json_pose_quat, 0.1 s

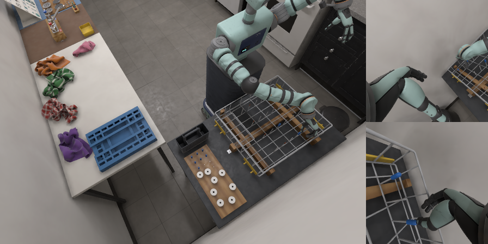R 692 -84 1004, 9 -33 -94, 97 26 0, 20, tips 13 23 104, 20 56 105, 6 56 105. L 437 153 1366, 0 0 -100, -100 0 0, 81, tips 13 10 103, 18 -89 104, 3 -90 105. Base. Camera 773 -806 2101, -42 16 -89, 52 85 -10
{"right": {"position": [0.692, -0.084, 1.004], "rotation": [0.139, 0.600, 0.781, -0.105], "gripper": 0.020, "thumb": [0.013, 0.023, 0.104], "index": [0.020, 0.056, 0.105], "middle": [0.006, 0.056, 0.105]}, "left": {"position": [0.437, 0.153, 1.366], "rotation": [0.001, -0.707, 0.707, 0.000], "gripper": 0.081, "thumb": [0.013, 0.010, 0.103], "index": [0.018, -0.089, 0.104], "middle": [0.003, -0.090, 0.105]}, "base": [0.000, 0.000, 0.000]}

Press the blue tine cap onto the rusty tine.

{"right": {"position": [0.691, -0.084, 0.995]}}
